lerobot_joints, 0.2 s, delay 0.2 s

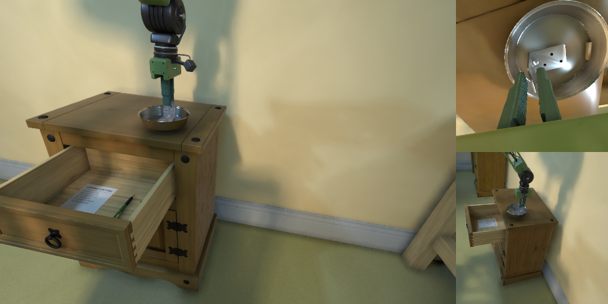R joints 4 48 94 0 38 85, 921 -66 724, 0 0 -100, -100 0 0, 16. Torso joints 496. Base. Camera 278 -343 944, 87 10 -48, 16 -98 8
{"j1.pos": 4.4, "j2.pos": 48.2, "j3.pos": 94.1, "j4.pos": 0.3, "j5.pos": 37.6, "j6.pos": 85.5, "grip.pos": 15, "t1.pos": 496.3, "forward.pos": 0.0, "left.pos": 0.0, "turn_left.pos": 0.0}

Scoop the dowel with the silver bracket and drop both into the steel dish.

{"j1.pos": 4.4, "j2.pos": 47.2, "j3.pos": 93.7, "j4.pos": 0.3, "j5.pos": 39.1, "j6.pos": 85.5, "grip.pos": 81, "t1.pos": 496.3, "forward.pos": 0.0, "left.pos": -0.2, "turn_left.pos": 0.0}
